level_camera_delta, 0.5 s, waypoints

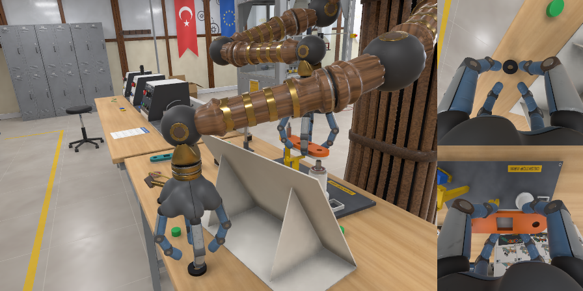R 258 321 883, 0 100 1, -36 1 -93, 79, tips 0 -49 179, 49 0 178, -1 50 178, -50 0 178. L -78 432 551, 0 100 0, -24 0 97, 58, tips 0 39 179, 39 0 179, 0 -38 179, -39 0 179. Base. Camera 491, -2 33 94, 100 6 0

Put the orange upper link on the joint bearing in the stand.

R500512500500500500485t500508497i491505498m504490498r511494497 L500500500500500500499i500500500m500500500r500500500 B500500500
